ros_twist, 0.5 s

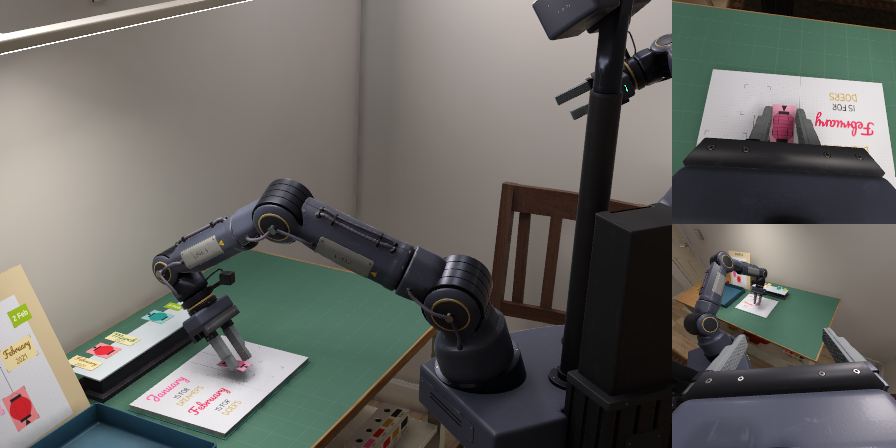R 326 -201 504, 32 83 -47, 93 -36 0, 110. L 354 510 49, -50 -40 -77, -63 78 0, 33. Base. Camera -1284 1041 984, 85 -38 -35, -40 -91 2

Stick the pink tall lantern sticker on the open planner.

right_twist: {linear: {x: 0.000, y: 0.000, z: 0.000}, angular: {x: 0.00, y: 0.00, z: 0.00}}
right_gripper: {position: 0.110}
left_twist: {linear: {x: -0.004, y: -0.007, z: -0.038}, angular: {x: 0.00, y: 0.00, z: 0.03}}
left_gripper: {position: 0.023}
cmd_vel: {linear: {x: 0.000, y: 0.000}, angular: {z: 0.000}}
